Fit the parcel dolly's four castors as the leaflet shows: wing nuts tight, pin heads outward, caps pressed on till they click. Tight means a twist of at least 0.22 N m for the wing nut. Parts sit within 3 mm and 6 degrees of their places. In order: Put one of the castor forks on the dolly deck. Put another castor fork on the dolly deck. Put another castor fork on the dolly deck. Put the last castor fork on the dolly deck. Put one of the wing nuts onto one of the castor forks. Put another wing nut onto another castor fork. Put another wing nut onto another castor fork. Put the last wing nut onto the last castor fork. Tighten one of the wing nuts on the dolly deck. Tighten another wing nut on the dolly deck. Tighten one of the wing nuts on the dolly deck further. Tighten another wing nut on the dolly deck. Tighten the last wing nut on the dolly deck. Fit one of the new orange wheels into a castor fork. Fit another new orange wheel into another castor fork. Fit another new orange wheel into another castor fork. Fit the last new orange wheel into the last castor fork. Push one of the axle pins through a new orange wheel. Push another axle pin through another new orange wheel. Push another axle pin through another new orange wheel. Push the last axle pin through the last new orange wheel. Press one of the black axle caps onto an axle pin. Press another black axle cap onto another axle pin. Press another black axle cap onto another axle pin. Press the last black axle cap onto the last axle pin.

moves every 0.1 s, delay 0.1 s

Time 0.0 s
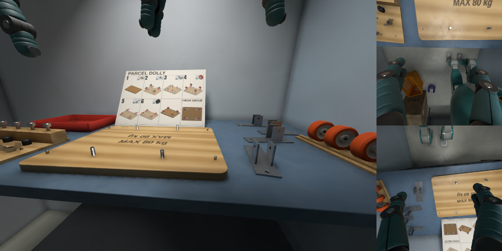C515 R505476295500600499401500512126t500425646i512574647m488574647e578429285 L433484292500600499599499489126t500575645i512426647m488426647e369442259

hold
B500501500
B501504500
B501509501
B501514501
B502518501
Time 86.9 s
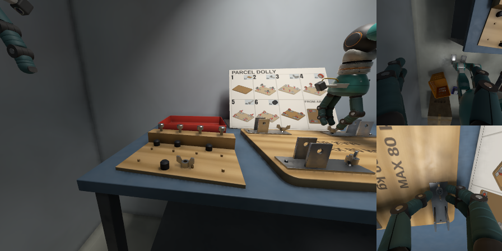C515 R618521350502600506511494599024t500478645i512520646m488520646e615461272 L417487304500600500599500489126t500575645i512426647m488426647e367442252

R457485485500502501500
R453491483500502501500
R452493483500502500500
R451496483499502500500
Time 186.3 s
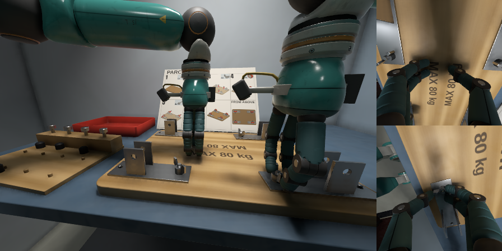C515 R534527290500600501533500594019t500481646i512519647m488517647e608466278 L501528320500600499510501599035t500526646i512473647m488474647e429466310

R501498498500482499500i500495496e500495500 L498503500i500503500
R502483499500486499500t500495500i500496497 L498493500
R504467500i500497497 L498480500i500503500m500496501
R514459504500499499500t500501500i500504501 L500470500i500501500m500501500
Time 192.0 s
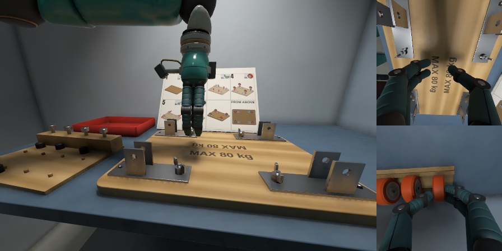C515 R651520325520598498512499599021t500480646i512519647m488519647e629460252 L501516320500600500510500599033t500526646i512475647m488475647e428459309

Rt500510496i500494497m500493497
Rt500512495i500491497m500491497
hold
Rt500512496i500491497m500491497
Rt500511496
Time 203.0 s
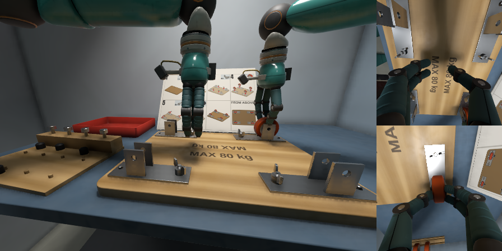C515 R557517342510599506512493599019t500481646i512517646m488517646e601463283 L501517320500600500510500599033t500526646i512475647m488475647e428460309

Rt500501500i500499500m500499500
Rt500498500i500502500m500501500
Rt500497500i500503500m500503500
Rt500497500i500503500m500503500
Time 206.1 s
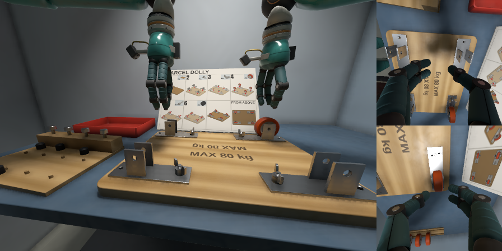C515 R558505342510599505512494599035t500473645i512526647m488526647e600457283 L482504332500600500511500599033t500526646i512475647m488475647e414454305

B500522501
B500527501
B500530501
B500533500
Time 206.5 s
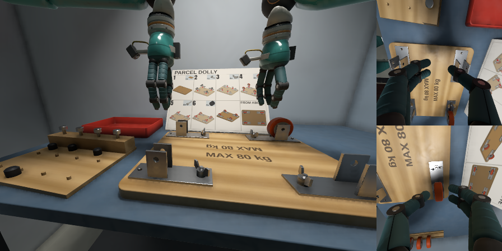C515 R558505342510599505512494599035t500473645i512526647m488526647e602457283 L482504332500600500511500599033t500526646i512475647m488475647e416454305

B500534500
B500534501
B500532501
B501530501
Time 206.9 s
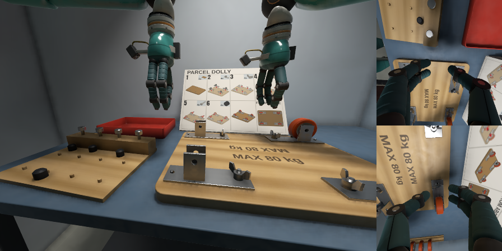C515 R558505342510599505512494599035t500473645i512526647m488526647e602457283 L482504332500600500511500599033t500526646i512475647m488475647e416454305

B501527500
B500522500
B500516500
B500510501
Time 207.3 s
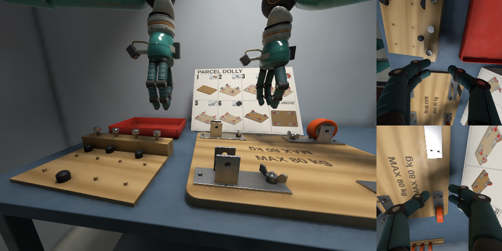C515 R558505342510599505512494599035t500473645i512526647m488526647e601457283 L482504332500600500511500599033t500526646i512475647m488475647e416454305

hold
hold
hold
hold
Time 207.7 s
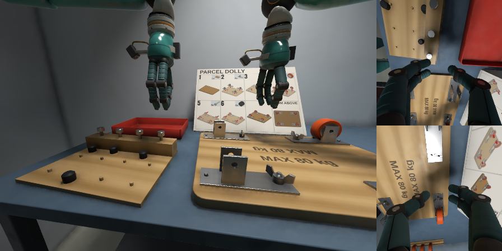C515 R558505342510599505512494599035t500473645i512526647m488526647e600457283 L482504332500600500511500599033t500526646i512475647m488475647e414454305

hold
hold
hold
hold
R520501492m500499500
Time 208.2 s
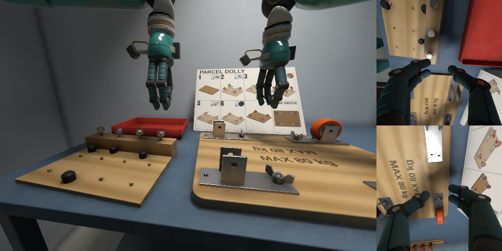C515 R558505342510599505512494599035t500473645i512526647m488526647e600457283 L482504332500600500511500599033t500526646i512475647m488475647e414454305

R540502484499500499500
R550503479
R550502479499500499500
R550502479
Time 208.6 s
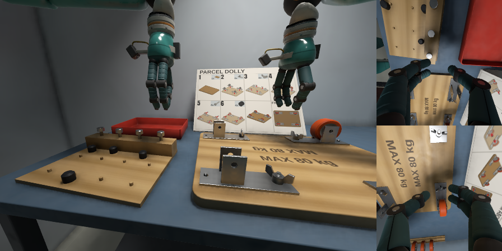C515 R572505336511599505512494599035t500473645i512526647m488525647e610458275 L482504332500600500511500599033t500526646i512475647m488475647e414454305

R550503479499501499500e527495468
R549503480499501499500e524493467
R550502479499500499500
R550503479498500499500
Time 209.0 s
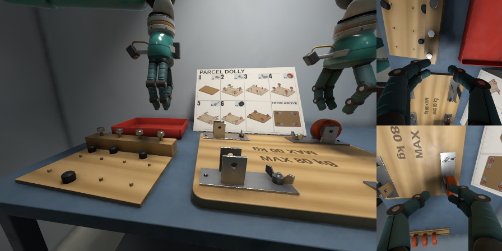C515 R594506327513599504513495599035t500473645i512526647m488525647e623456261 L482504332500600500511500599033t500526646i512475647m488475647e414454305

R550502480
R550503480499500498500
R550502479499500498500
R550502479
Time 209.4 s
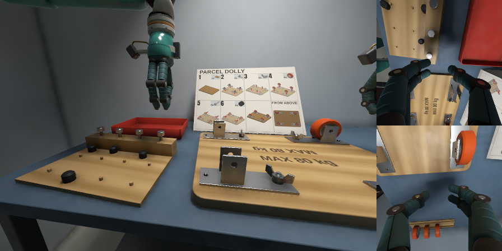C515 R616507318514599502513496599035t500473645i512526647m488525647e631454246 L482503332500600500511500599033t500526646i512475647m488475647e414454305

R550502479499501499500
R550503479
R550503480499500498500
R551503479499500498500
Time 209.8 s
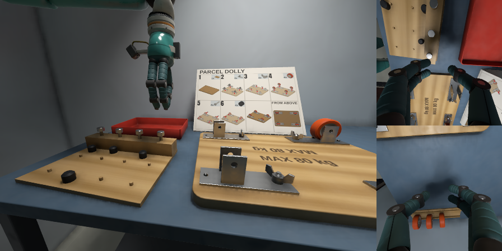C515 R638508309515599500514498599035t500473645i512526647m488525647e634452234 L482504332500600500511500599033t500526646i512475647m488475647e414454305

R550503479
R550502479499500499500
R550502480499500498500
R550502480499501498500
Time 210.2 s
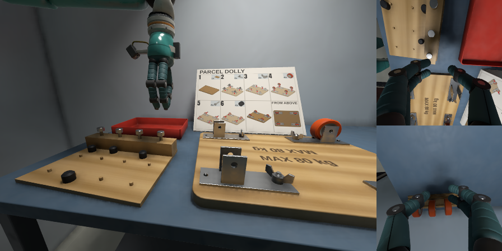C515 R660510300517599499513499599035t500473645i512526647m488525647e635450227 L482504332500600500511500599033t500526646i512475647m488475647e414454305

R548502480
R542502482499500499500
R532502486
R518501493
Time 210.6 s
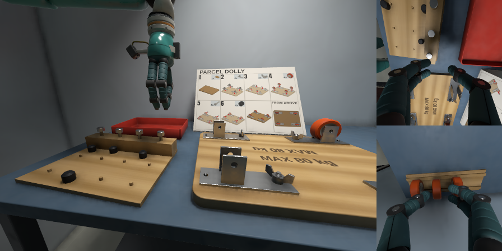C515 R681510291518598497514500599035t500473645i512526647m488525647e636451227 L482504332500600500511500599033t500526646i512475647m488475647e414454305

R505501498500500499500
hold
R500500500
hold
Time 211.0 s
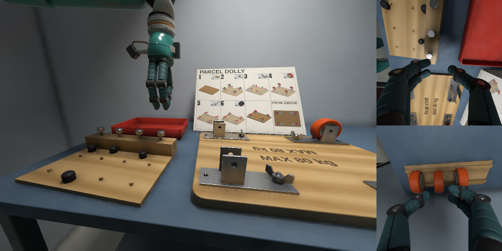C515 R686511289519598497514500599035t500473645i512526647m488525647e636452227 L482504332500600500511500599033t500526646i512475647m488475647e414454305

hold
hold
R501512500e499498501
R502523500500499499500e500500502
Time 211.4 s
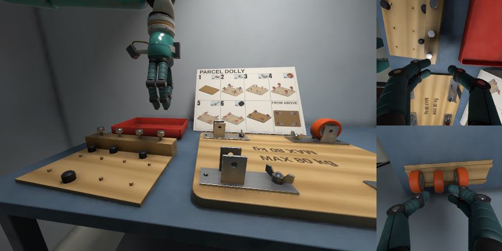C515 R686511289519598497514500599035t500473645i512526647m488525647e636452227 L482504332500600500511500599033t500526646i512475647m488475647e414454305

R501523501e501504502
R501517500
R500508500
hold
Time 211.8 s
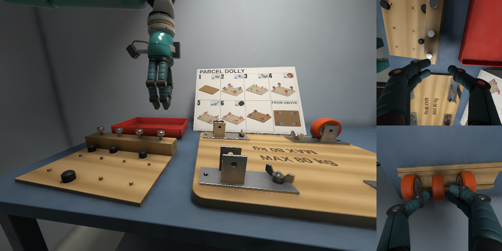C515 R687520289520598497513500599035t500473645i512526647m488525647e636453228 L482503332500600500511500599033t500526646i512475647m488475647e414454305

R500500500
hold
Rt500503500i500496500m500496500
R499500500t500504500i500495500m500495500
R498500500i500495500m500495500
Rt500504501i500495500m500495500
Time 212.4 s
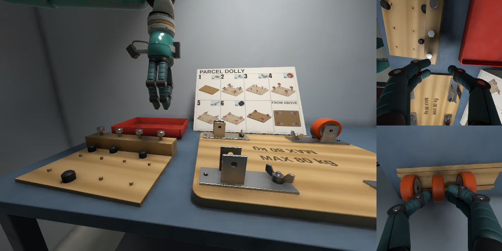C515 R686520290520598498513500599030t500475645i512523647m488523647e636453228 L482503332500600500511500599033t500526646i512475647m488475647e414454305

Rt500504501i500495500m500495500
Rt500504500i500495500m500495500
Rt500506500i500495500m500495500
Rt500503499i500498499m500498499
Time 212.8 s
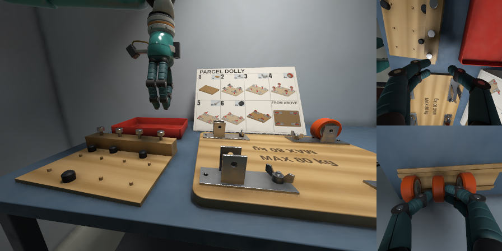C515 R686520290520598498513500599021t500479646i512518647m488518647e636453228 L482503332500600500511500599033t500526646i512475647m488475647e414454305

Rt500507497i500496498m500496498
Rt500511496i500493497m500492497
Rt500512496i500492497m500491497
R499498500i500491497
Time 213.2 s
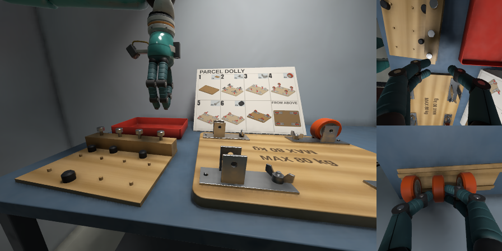C515 R686520289520598497513500599019t500481645i512517646m488517647e636453228 L482503332500600500511500599033t500526646i512475647m488475647e414454305

R493486500m500491497
R485473500
R471472501500500501500
R457479501
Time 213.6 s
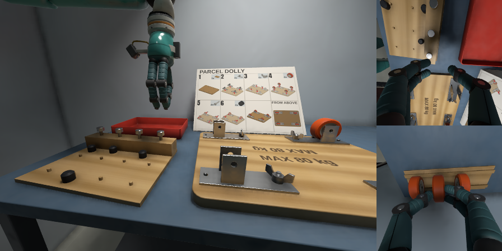C515 R681513290520598498513500599019t500481645i512517646m488517647e636450225 L482503332500600500511500599033t500526646i512475647m488475647e414454305

R449485502500500501500
R448488502500500502500
R448490502
R448492502
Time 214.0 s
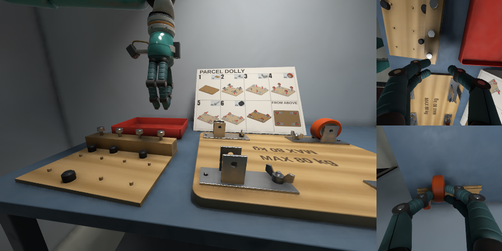C515 R659506290519598498513500599019t500481645i512517646m488517647e635445219 L482503332500600500511500599033t500526646i512475647m488475647e414454305

R447493502500500502500
R447493502
R447494502500500502500
R447494502
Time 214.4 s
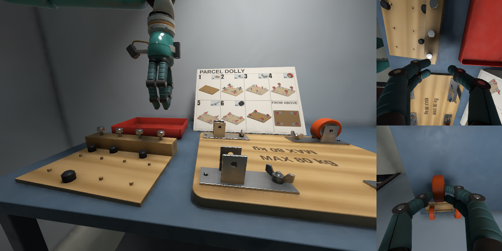C515 R636503291517598498513500599019t500481645i512517646m488517647e635444218 L482503332500600500511500599033t500526646i512475647m488475647e414454305

R447494502500500502500
R447495502
R447496502
R447496502500500502500e497504527
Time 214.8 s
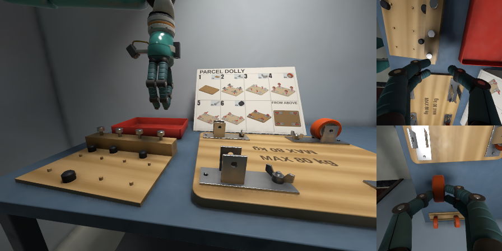C515 R613501291516599498513500599019t500481645i512517646m488517647e635446224 L482503332500600500511500599033t500526646i512475647m488475647e414454305

R447496502
R447496502
R447498502499500501500
R447497502500500502500
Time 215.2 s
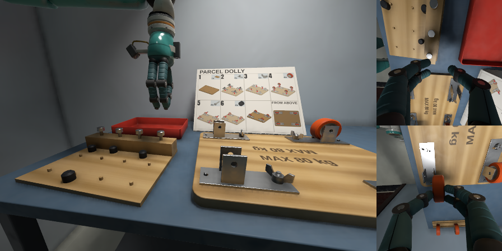C515 R589499292515599498513500599019t500481645i512517646m488517647e633448237 L482503332500600500511500599033t500526646i512475647m488475647e414454305

R447497502500500502500
R446498502
R446499502500500501500e474500544
R447499502500500502500e470499541
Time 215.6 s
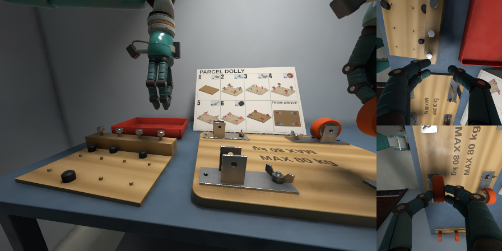C515 R565498293513599498512500599019t500481645i512517646m488517647e625452257 L482503332500600500511500599033t500526646i512475647m488475647e414454305

R447498501e467494538
R447500501e464489535
R447500502500500501500
R448501502
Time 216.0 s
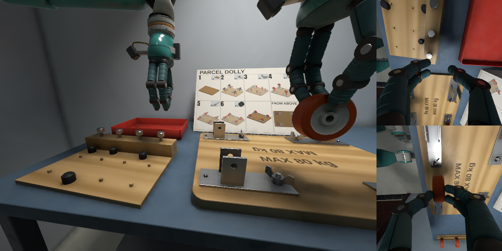C515 R542499293511599498512500599019t500481645i512517646m488517647e609449274 L482504332500600500511500599033t500526646i512475647m488475647e414454305

R448503502500500502500
R450504502
R462507501
R477509501501500501500
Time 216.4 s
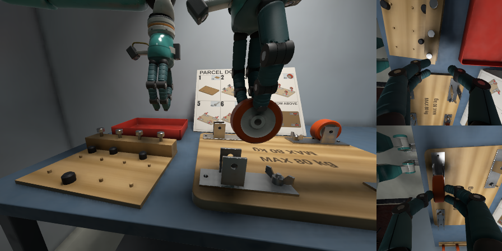C515 R520500294510599498512501599019t500481645i512517646m488517647e590449287 L482504332500600500511500599033t500526646i512475647m488475647e414454305

R490507501
hold
hold
hold
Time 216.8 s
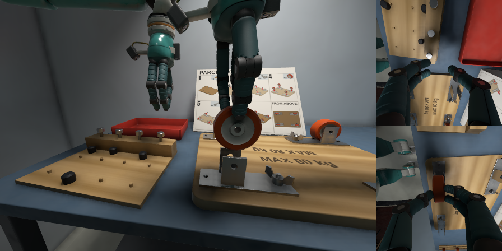C515 R516503294509600499512500599019t500481645i512517646m488517647e584451290 L482504332500600500511500599033t500526646i512475647m488475647e414454305

hold
R500502500
R500505501501501500500
R500504501
hold
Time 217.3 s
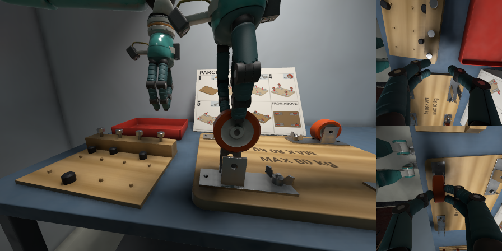C515 R516504295509600500513499599019t500481645i512517646m488517647e585451290 L482504332500600500511500599033t500526646i512475647m488475647e414454305

R500500500
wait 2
R500503500
R500506500
R500508500
R500508500
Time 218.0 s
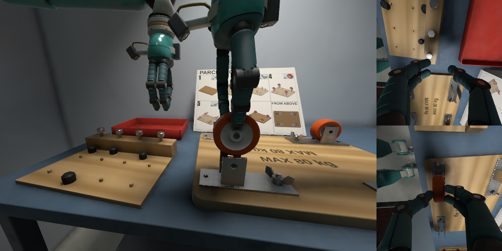C515 R516506295509600500513499599019t500481645i512517646m488517647e585452290 L482504332500600500511500599033t500526646i512475647m488475647e414454305

R500505500
hold
hold
R500511500501500500500e499503501
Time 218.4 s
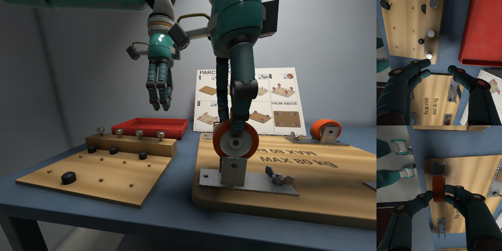C515 R516508295509600500513499599019t500481645i512517646m488517647e585454290 L482504332500600500511500599033t500526646i512475647m488475647e414454305

R500522500e501507501
R501522501e501509501
R500515501e500508501
R500510500
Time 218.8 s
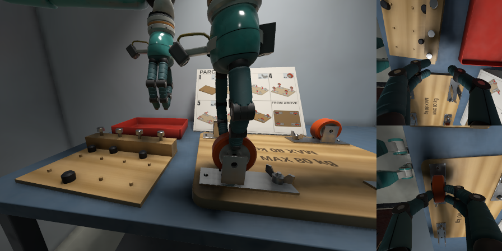C515 R516514295509600501513498599019t500481645i512517646m488517647e585455290 L482503332500600500511500599033t500526646i512475647m488475647e414454305

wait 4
Rt500508497i500493498m500493497
Rt500503499i500498499m500497499
Rt500499500i500501500m500501500
Rt500498500i500502500m500502500
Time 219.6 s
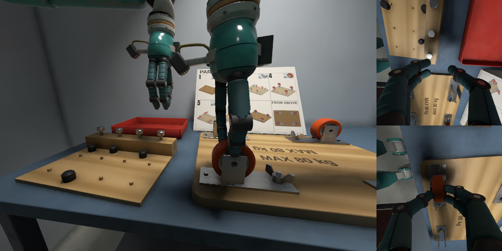C515 R516516295509600501513498599020t500480646i512518647m488517647e585457291 L482503332500600500511500599033t500526646i512475647m488475647e414454305

Rt500497500i500503500m500503500
Ri500503500m500503500
hold
Rm500502500
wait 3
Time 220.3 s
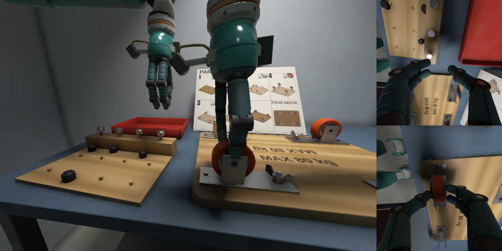C515 R516516295509600501513498599027t500477646i512522647m488522647e585457291 L482503332500600500511500599033t500526646i512475647m488475647e414454305

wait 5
R505488499t500496500i500504500m500504500
R513477498
R530480496
R545489494500500501500i500502500
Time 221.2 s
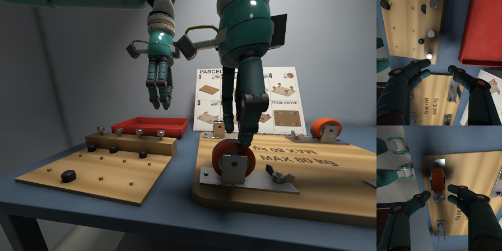C515 R520510294509600501513498599034t500474646i512525647m488525647e588454289 L482503332500600500511500599033t500526646i512475647m488475647e414454305

R552495493
R553497493
R551499493
R551499494500500501500
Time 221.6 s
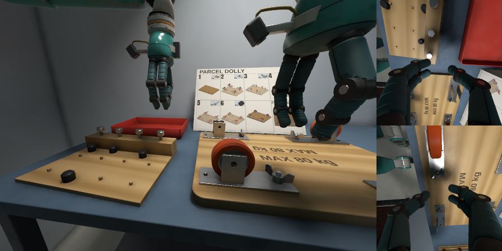C515 R543508292508600501513498599035t500473646i512526647m488526647e608453277 L482503332500600500511500599033t500526646i512475647m488475647e414454305

R551499494
R553499494e533492449
R552500494499500500500e528491448
R552500494499500501500e523491446
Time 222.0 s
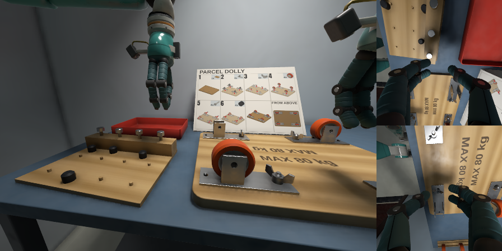C515 R565508289507600501513498599035t500473646i512526647m488526647e625452256 L482504332500600500511500599033t500526646i512475647m488475647e414454305

R552501493500500501500
R552500493
R552500494500500500500
R552501494
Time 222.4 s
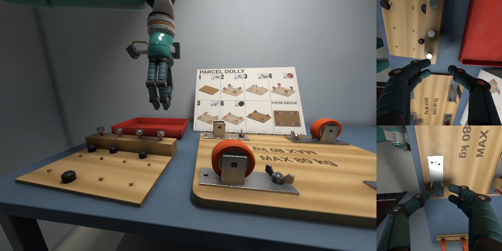C515 R588508286505600501513499599035t500473646i512526647m488526647e634447232 L482504332500600500511500599033t500526646i512475647m488475647e414454305

R552501494500500501500
R552501494
R552501494
R553501493500500500500
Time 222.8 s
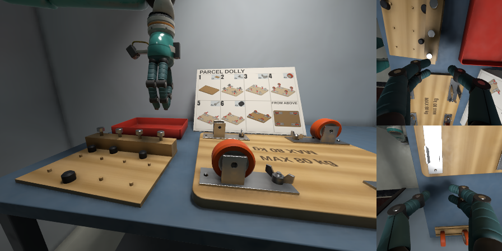C515 R611508283503600500514499599035t500473646i512526647m488526647e634443215 L482504332500600500511500599033t500526646i512475647m488475647e414454305

R552501493
R552501494500500500500
R552502494
R552502494500500500500e501503496
